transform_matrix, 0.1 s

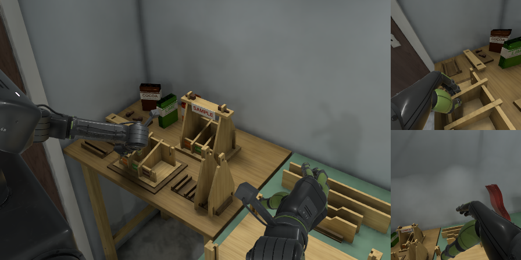R 474 -209 446, 36 76 -55, 92 -18 35, 96, tips 15 -12 123, 21 106 124, 4 106 125, -13 107 122, -28 104 102. L 513 476 74, 36 14 -92, 29 -96 -4, 2, tips 14 -38 124, 24 -55 125, 5 -55 125, -10 -43 56, -22 -42 51. Base. Camera 5 -589 1027, 47 65 -60, 79 -61 -4
right matrix: -0.164 0.919 0.359 0.474 0.629 -0.183 0.756 -0.209 0.760 0.350 -0.547 0.446; gripper: 0.096; thumb: 0.015 -0.012 0.123; index: 0.021 0.106 0.124; middle: 0.004 0.106 0.125; ring: -0.013 0.107 0.122; little: -0.028 0.104 0.102
left matrix: 0.889 0.288 0.356 0.513 0.253 -0.957 0.142 0.476 0.382 -0.036 -0.924 0.074; gripper: 0.002; thumb: 0.014 -0.038 0.124; index: 0.024 -0.055 0.125; middle: 0.005 -0.055 0.125; ring: -0.010 -0.043 0.056; little: -0.022 -0.042 0.051
base: 0.000 0.000 0.000

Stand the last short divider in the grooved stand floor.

right matrix: -0.165 0.918 0.360 0.475 0.628 -0.183 0.756 -0.209 0.760 0.351 -0.547 0.446
left matrix: 0.889 0.287 0.357 0.513 0.252 -0.957 0.142 0.476 0.382 -0.037 -0.923 0.066; gripper: 0.000; thumb: 0.016 -0.059 0.116; index: 0.021 -0.041 0.120; middle: 0.005 -0.046 0.120; ring: -0.010 -0.044 0.055; little: -0.022 -0.041 0.052
